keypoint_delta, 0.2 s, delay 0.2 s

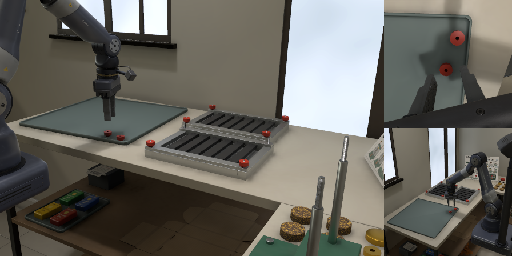R -260 364 1241, 0 100 -1, -11 -1 -99, 38. Base. Camera 445, 0 31 95, 100 -1 0

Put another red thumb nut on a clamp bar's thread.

R488507509498501499499501499 B500500500
